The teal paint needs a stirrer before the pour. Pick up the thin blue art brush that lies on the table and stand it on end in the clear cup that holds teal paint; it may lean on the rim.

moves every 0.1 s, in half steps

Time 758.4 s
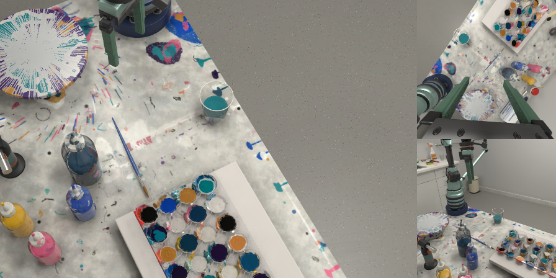C566 R471747409501599488451490413080

R500500500500500500491
R499514498497506500500
R496538495493514498481
R493568491489526496500
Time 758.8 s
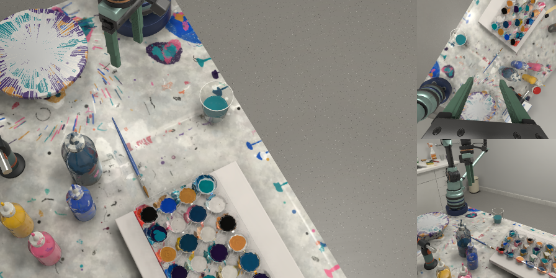C566 R470755408501599483443487419061

R490594487484538492491
R489612486480548491500
R486620486477552487491
R485622484476550486500
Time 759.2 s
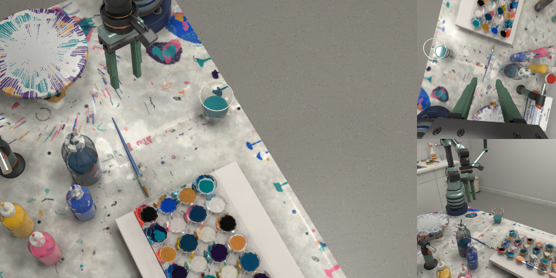C566 R468777405501595470419483443043

R486622483478546485490
R489620480482538487500
R491616479483532488491
R494606479487524490500
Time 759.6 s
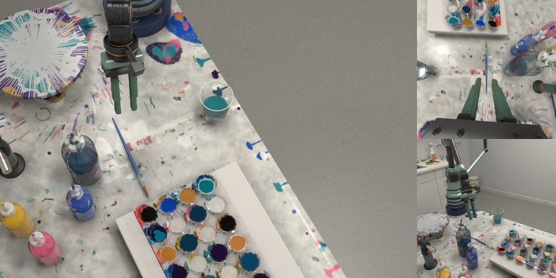C566 R466802401500591458406486469024

R497592480489516493500
R498572481493510495500
R499554486496506498500
R498534488
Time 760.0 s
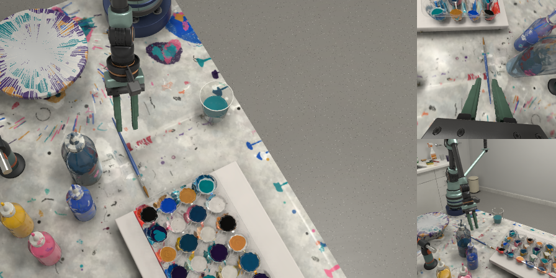C566 R465817398500589455404488476024

hold
R500502500500500500500
hold
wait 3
R498514491
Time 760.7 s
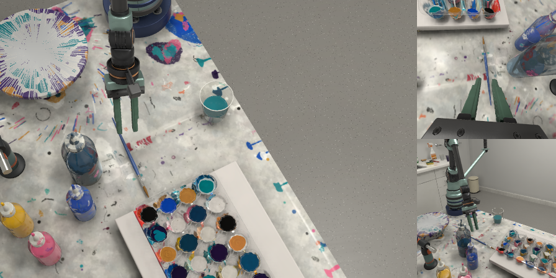C566 R465818397500589455404488476024

R498532481
R497544477
R497544477
R499538480
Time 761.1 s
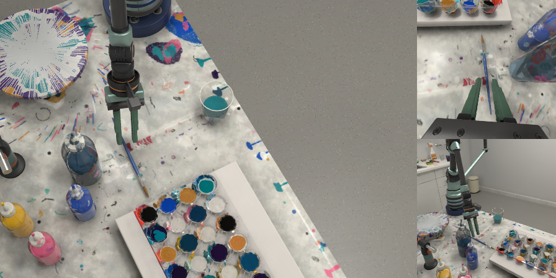C566 R465826393500589455404488476024

R500528484
R500520490
R499514493
hold
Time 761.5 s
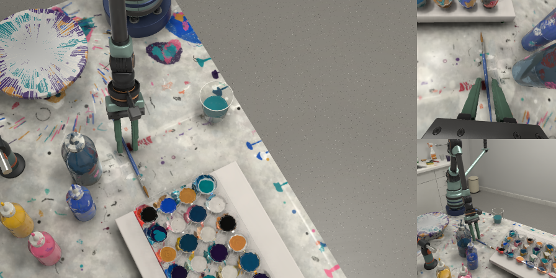C566 R465830391500589455404488477024

hold
R499504496499502498477
hold
hold
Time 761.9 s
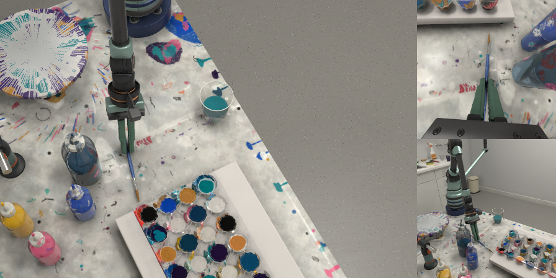C566 R465830390500589454403488477006

R498502501500500500500
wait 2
R500482503
R500458503
R502424499498496501500
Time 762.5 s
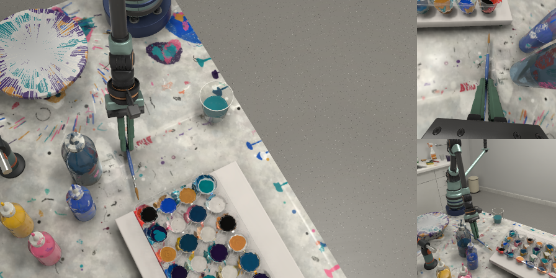C566 R465826390500589454403488477006

R504400499498490504500
R516384500496470514500
R527384502494448525500
R538400506493430533500
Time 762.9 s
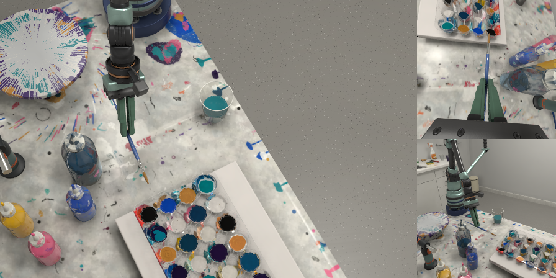C566 R468803391501587452412478458006

R546420507491420537500
R551438506490416542500
R551448506490416542500
R552456507490416542500
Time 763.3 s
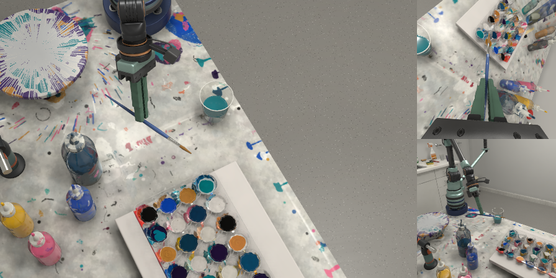C566 R477789392506585447460454421006

R555460508488416543500
R556466509488416543500
R556470509488416543500
R557472511485418542500
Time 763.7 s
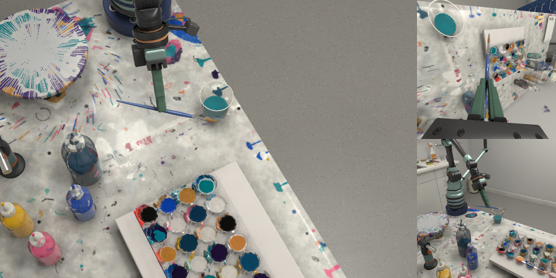C566 R489780394513583445535445424006

R558474512485418542500
R561478513484418544500
R564480513481416543500
R565482515480418542500
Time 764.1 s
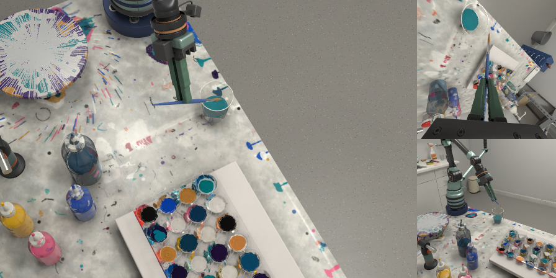C566 R500776396520581445580454462006

R566484516480418542500
R571488518478420540500
R572492520479422537500
R568496518481432533500
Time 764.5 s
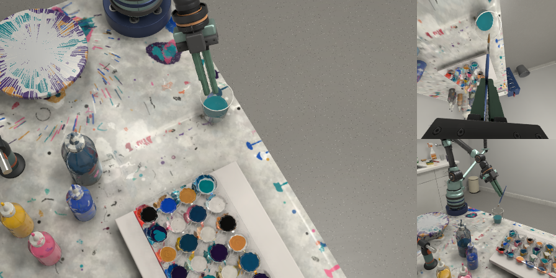C566 R514774400528580446596480520006

R562498517483442527500
R552500514486454521500
R541500513491466515500
R525500508495482507500
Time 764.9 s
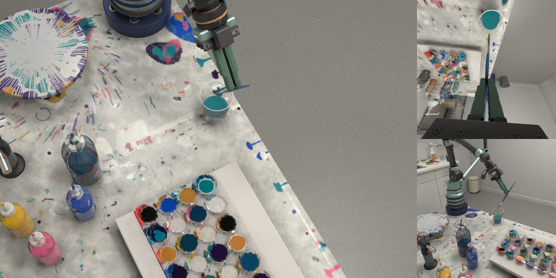C566 R525773403534579449584499555006

hold
hold
R500500500500500500500
hold
hold
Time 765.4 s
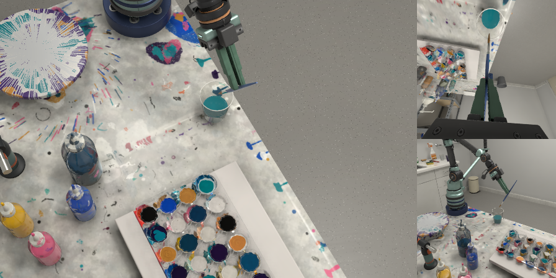C566 R526773403534579449583500556006

R498520504
R493544508501500502500
R490570513
R490584516
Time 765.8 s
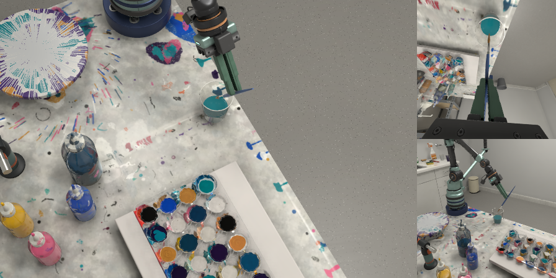C566 R524784405534579450583500556006

R488586517
R490576516
R492558512501500502500
R495542509
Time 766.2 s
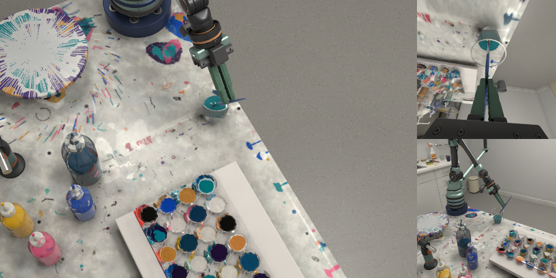C566 R522799408534580450583500556006

R497528505
R497518502
R498508501
hold
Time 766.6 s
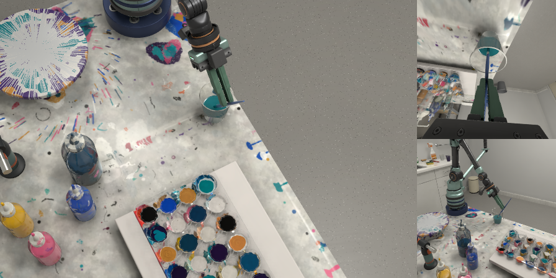C566 R522802408534580450583500556006

hold
R500500500500500500521
hold
hold
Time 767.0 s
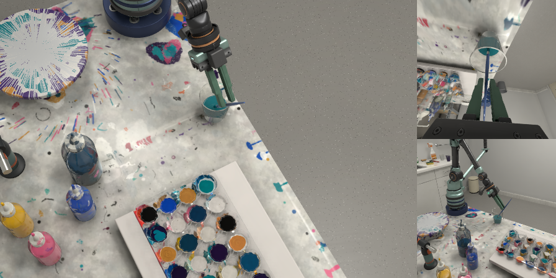C566 R522802408534580450583500556026

hold
hold
hold
R500492503500500500514
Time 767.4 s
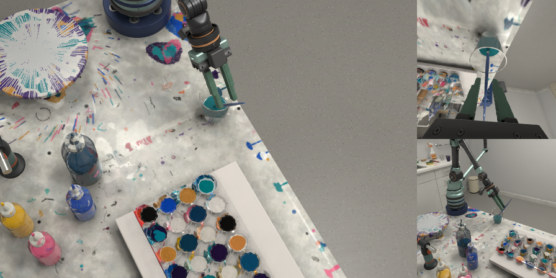C566 R522802409534580450583500556039

R496480508504500502500
R491464515507500505510
R485448520509500505500
R483442524511500507510
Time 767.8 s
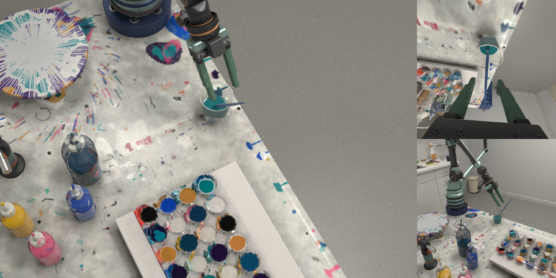C566 R519792413530584455583500556061

R483444524512500508500
R486450521512500508510
R488458517512500508500
R492474512509500505500
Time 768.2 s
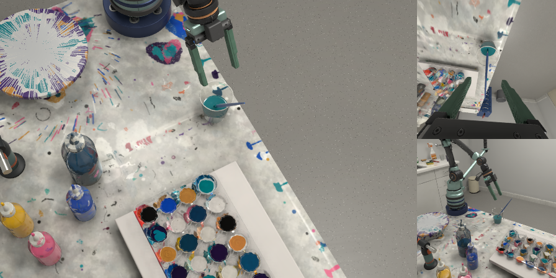C566 R517783416526589461583500556071

R497488505
hold
hold
R500502500
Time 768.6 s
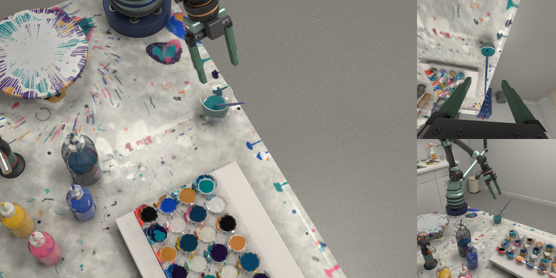C566 R516783417525589462583500556071

hold
hold
R500502500
hold
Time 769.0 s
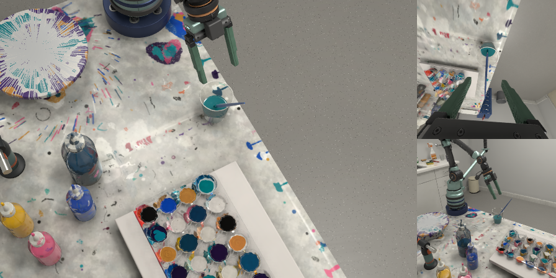C566 R516783417525589462583500556071

hold
hold
hold
hold
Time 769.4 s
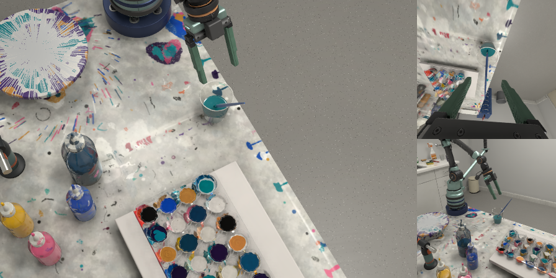C566 R516783417525589462583500556071

hold
hold
hold
hold
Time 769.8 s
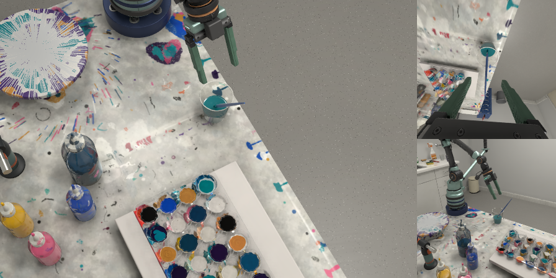C566 R516783417525589462583500556071

hold
hold
hold
hold
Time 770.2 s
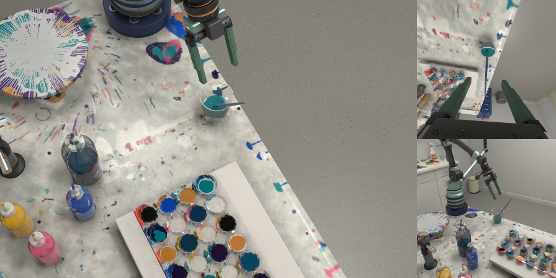C566 R516783417525589462583500556071

hold
hold
hold
hold
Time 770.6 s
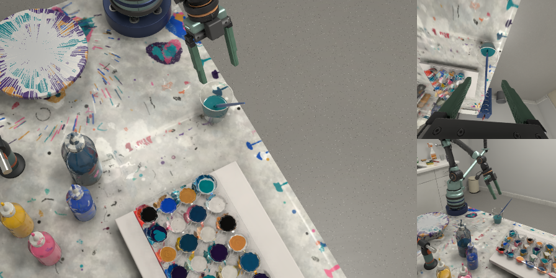C566 R516783417525589462583500556071

done
